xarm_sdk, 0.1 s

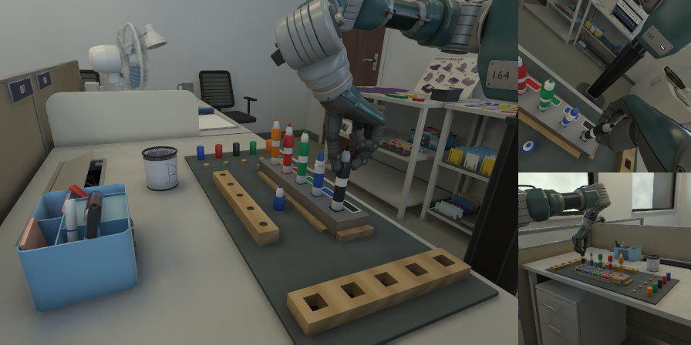R 505 -6 132, 1 -1 -100, -100 -6 -1, 15, tips 13 33 126, 22 63 124, 3 63 123, -10 40 66, -21 39 59. Base. Camera 840 393 304, -38 -85 -36, -92 40 3
arm.set_servo_cartesian([505.0, -6.0, 132.0, -179.6, -0.3, -86.8])
arm.set_gripper_position(136)
arm.move_thumb(13.2, 32.6, 126.0)
arm.move_index(22.0, 63.2, 124.4)
arm.move_middle(3.0, 62.7, 123.5)
arm.move_ring(-9.8, 39.9, 65.9)
arm.move_little(-21.2, 38.7, 59.4)
base.move(0.0, 0.0, 0.0)

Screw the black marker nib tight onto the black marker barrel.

arm.set_servo_cartesian([503.9, -7.8, 131.6, -179.8, 0.0, -115.4])
arm.set_gripper_position(4)
arm.move_thumb(14.9, 47.8, 121.7)
arm.move_index(21.2, 56.6, 122.3)
arm.move_middle(3.1, 55.6, 120.0)
arm.move_ring(-9.9, 40.0, 65.3)
arm.move_little(-21.0, 39.1, 59.3)
base.move(-0.1, -0.1, 0.0)
